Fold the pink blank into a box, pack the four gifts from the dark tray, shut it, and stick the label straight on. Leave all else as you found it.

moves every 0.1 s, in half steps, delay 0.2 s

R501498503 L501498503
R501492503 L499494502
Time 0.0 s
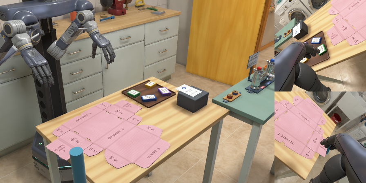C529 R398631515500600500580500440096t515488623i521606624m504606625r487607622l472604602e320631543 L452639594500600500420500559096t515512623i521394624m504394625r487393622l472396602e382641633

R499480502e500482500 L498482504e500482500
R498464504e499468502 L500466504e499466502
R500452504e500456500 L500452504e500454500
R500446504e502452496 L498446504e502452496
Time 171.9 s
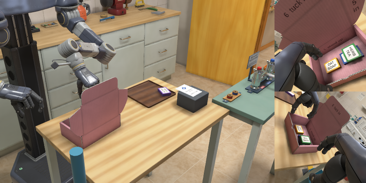C529 R398644471526597504596474514057t515510624i524583625m506582625r490540566l479539560e313646502 L449653511500600500419500558073t515497624i524410626m507409625r490459566l479461560e459630593

L570500577502482499500e514516565
L570498577500482500500e511514567
L571500576500480500500e507512565
L572500573500480500500e504508560
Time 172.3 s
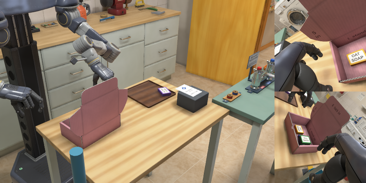C529 R398644471526597504596474514057t515510624i524583625m506582625r490540566l479539560e313646502 L464653527500600500411500547073t515497624i524410626m507409625r490459566l479461560e463634608

L575500568500478500500e503506553
L580502565500474500500e503502543
L584504559502472499500
L586502555502472499500
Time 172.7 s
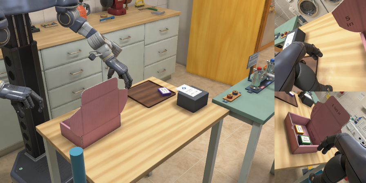C529 R398644472525597504596474514057t515510624i524583625m506582625r490540566l479539560e313646502 L481653543500600499405500532073t515497624i524410626m507409625r490459566l479461560e464637622

L586502555500470500500
L585502558500470500500e506490524
L585502558500470500500e509486521
L586502555499470498500e509486515
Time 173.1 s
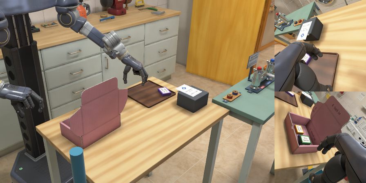C529 R398644471525597504596474514057t515510624i524583625m506582625r490540566l479539560e313646502 L500654555500600500401500510073t515497624i524410626m507409625r490459566l479461560e465637629

L586504555500472497500e510486510
L584504556502472499500e512482506
L583508555500472500500e512482503
L582514553499472498500e512484499
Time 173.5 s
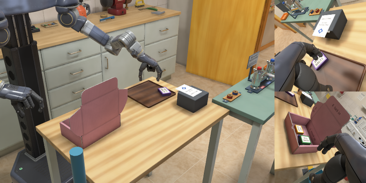C529 R398644472525597504596474514057t515510624i524583625m506582625r490540566l479539560e313646502 L519655568500600500401500488073t515497624i524410626m507409625r490459566l479461560e467634633

L561534544500478497500e503496498
L531560524500488497500e492512499
L509558508
L500528503500498500500
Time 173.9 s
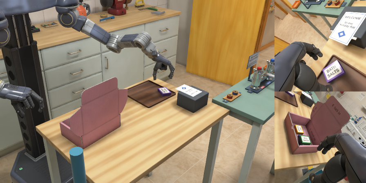C529 R398644472525597504596474514057t515510624i524583625m506582625r490540566l479539560e313646502 L536659579500600500405500469073t515497624i524410626m507409625r490459566l479461560e469631633

hold
hold
hold
hold
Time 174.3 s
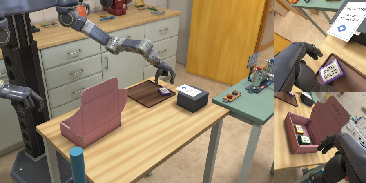C529 R398644472525597504596474514057t515510624i524583625m506582625r490540566l479539560e313646502 L537667580500600500406500466073t515497624i524410626m507409625r490459566l479461560e467633633

L500498500
L499498498
hold
hold
hold
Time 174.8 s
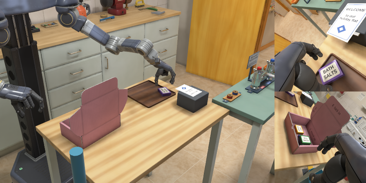C529 R398644472525597504596474514057t515510624i524583625m506582625r490540566l479539560e313646502 L538667579500600500406500466073t515497624i524410626m507409625r490459566l479461560e467633633

L501524504499504498500t500494500i500504500m500505500
L505550506
L504554505500502500500t500495500i500504500m500505500
L501544502500502500500t500495500i500504500m500505500
L498524501t500495500i500504500m500505500
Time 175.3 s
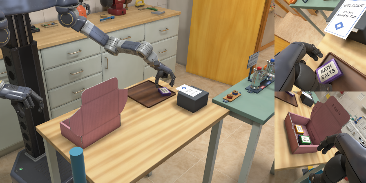C529 R398644472525597504596474514057t515510624i524583625m506582625r490540566l479539560e313646502 L538672580500600500405500468065t515493624i524413626m507413625r490459566l479461560e465636634

L497508502t500495500i500505500m500505500
Lt500496500i500505500m500505500
L498500501t500496500i500505500m500505500
Lt500496500i500505500m500505500
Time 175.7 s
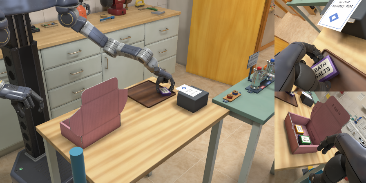C529 R398644472525597504596474514057t515510624i524583625m506582625r490540566l479539560e313646502 L538679580500600500405500469054t515488624i524418626m506419626r490459566l479461560e464638633

Lt500496500i500505500m500505500
L498500501t500499500i500501500m500501500
Lt500495499i499502499m500502499r500500499l500500499
Lt501490498i499504499m500504498r500500497l500500497
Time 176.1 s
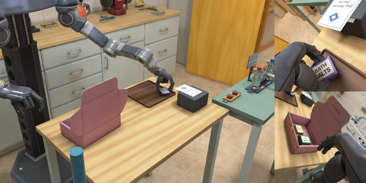C529 R398644472525597504596474514057t515510624i524583625m506582625r490540566l479539560e313646502 L538679580500600500405500469047t515485624i524423626m506423626r490459566l479461560e464638633

Lt501488498i499505499m500505498l501500497
Lt501489499r500500497
Lt500489499i500506499m500506499r500500497l501499497
L498494501
L498468501r500500497l500500498
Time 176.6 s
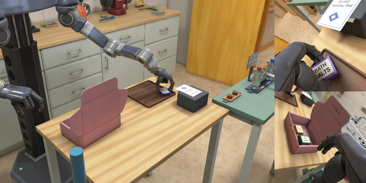C529 R398644472525597504596474514057t515510624i524583625m506582625r490540566l479539560e313646502 L538679580500600500405500469045t515484624i523423625m507424625r490460562l479461556e463638633

L498436501r500500497l500500498
L496410501e525466503
L489400496500504500500
L464412480500514500500t501488499i499505500r499499498l500499499
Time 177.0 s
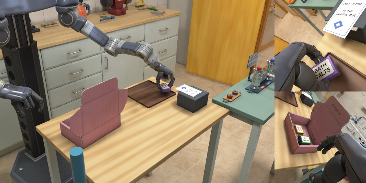C529 R398644472525597504596474514057t515510624i524583625m506582625r490540566l479539560e313646502 L538670580500600500405500469045t515484624i524424625m507424625r490460559l479460553e465636633

L436438463500524500500
L419466451500530500500
L410490446501532502500m499506499r500499499l500499499e490514497
L406498444501534502500e490514497
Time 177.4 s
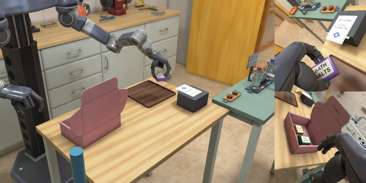C529 R398644472525597504596474514057t515510624i524583625m506582625r490540566l479539560e313646502 L529653574501600500402501481045t515484624i524423625m507424625r490459557l479459552e468632634

L407500445500536500500e490514493
L409500444498536501500e490514487
L409500444500534503500e494512482
L409500444500534500500e496508475
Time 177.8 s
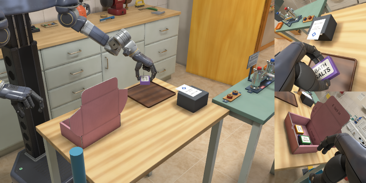C529 R398644472525597504596474514057t515510624i524583625m506582625r490540566l479539560e313646502 L508653561501600500400501508045t515484624i523423625m506424625r490458556l478459551e466635633

L407500445500534500500e496506472
L408498442500534500500e498504468
L411498440500532500500e498500461
L416500436498528501500e499496453
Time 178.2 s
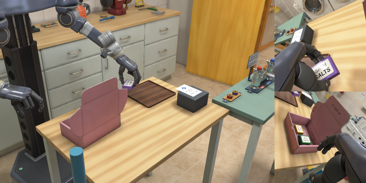C529 R398644471525597504596474514057t515510624i524583625m506582625r490540566l479539560e313646502 L488653549501600500406501533045t515484624i523423625m506424625r490458556l478459551e464637629

L419502431500526503500e500492444
L424502427500524500500e498490436
L424502425500522500500e495488431
L424502425498520501500e490486432
